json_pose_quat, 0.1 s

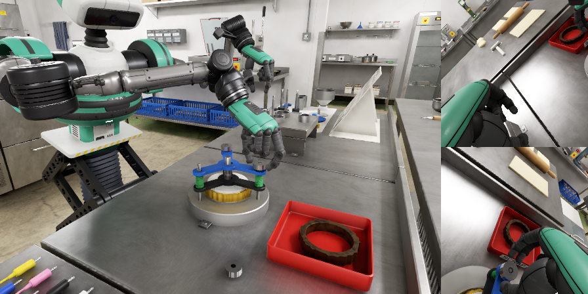R 648 0 128, -1 0 -100, 100 0 -1, 37, tips 15 21 124, 24 73 125, 6 73 125, -10 41 66, -21 39 59. L 489 282 238, 7 -1 -100, -100 6 -7, 20, tips 15 -23 124, 15 -71 126, 6 -44 74, -10 -41 66, -22 -39 59. Base. Camera 905 -506 369, -55 76 -35, 81 58 0
{"right": {"position": [0.648, 0.000, 0.128], "rotation": [0.003, -0.706, -0.708, 0.001], "gripper": 0.037, "thumb": [0.015, 0.021, 0.124], "index": [0.024, 0.073, 0.125], "middle": [0.006, 0.073, 0.125], "ring": [-0.010, 0.041, 0.066], "little": [-0.021, 0.039, 0.059]}, "left": {"position": [0.489, 0.282, 0.238], "rotation": [0.023, -0.684, 0.729, -0.026], "gripper": 0.020, "thumb": [0.015, -0.023, 0.124], "index": [0.015, -0.071, 0.126], "middle": [0.006, -0.044, 0.074], "ring": [-0.010, -0.041, 0.066], "little": [-0.022, -0.039, 0.059]}, "base": [0.000, 0.000, 0.000]}

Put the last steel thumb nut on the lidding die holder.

{"right": {"position": [0.647, 0.000, 0.128], "rotation": [0.003, -0.706, -0.708, 0.002], "ring": [-0.010, 0.041, 0.065]}, "left": {"position": [0.489, 0.283, 0.237], "index": [0.015, -0.072, 0.126], "ring": [-0.010, -0.040, 0.066], "little": [-0.021, -0.039, 0.059]}}
